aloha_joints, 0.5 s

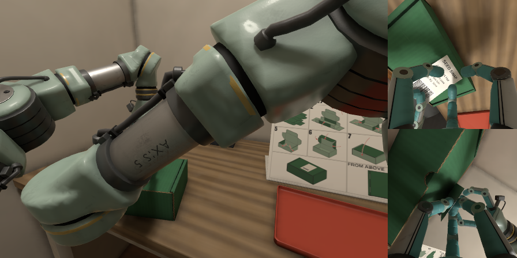R joints 148 -15 -109 106 -133 79 -81, 459 198 917, 90 21 -39, 38 9 92, 0, tips 0 -5 145, 4 5 145, -6 4 145. L joints 126 23 -104 60 -113 136 -16, 557 202 918, 0 1 -100, 100 -3 0, 35, tips 0 26 133, 22 -12 133, -22 -13 133. Torso joints 45. Base. Head 7 17. Camera 117 14 1125, 95 12 -30, 13 -99 0
[2.192, 0.408, -1.822, 1.048, -1.975, 2.369, -0.279, 0.25, 0.000, 0.026, 0.133, 0.022, -0.012, 0.133, -0.022, -0.013, 0.133, 2.586, -0.270, -1.899, 1.855, -2.318, 1.375, -1.407, 0.00, 0.000, -0.005, 0.145, 0.004, 0.005, 0.145, -0.006, 0.004, 0.145, 0.045, 0.000, 0.000, 0.000, 0.130, 0.300]

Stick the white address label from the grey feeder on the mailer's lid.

[2.181, 0.408, -1.807, 1.065, -1.972, 2.358, -0.249, 0.25, 0.000, 0.025, 0.133, 0.022, -0.012, 0.132, -0.023, -0.013, 0.133, 2.587, -0.276, -1.898, 1.861, -2.320, 1.381, -1.398, 0.26, 0.000, 0.020, 0.127, -0.027, -0.015, 0.114, 0.025, -0.015, 0.115, 0.045, 0.000, 0.000, 0.000, 0.130, 0.301]
